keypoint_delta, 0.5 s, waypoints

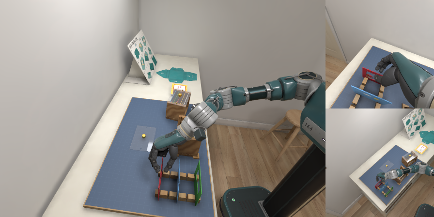R 31 520 353, -7 92 -39, -99 -3 11, 12, tips 15 33 124, 24 60 125, 6 61 125, -10 40 66, -21 39 60. Base. Camera 642, 4 61 79, 100 -6 0

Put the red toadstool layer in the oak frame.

R501515501504501499495501500t500500500m501500500r500500500l500500500 B500500500
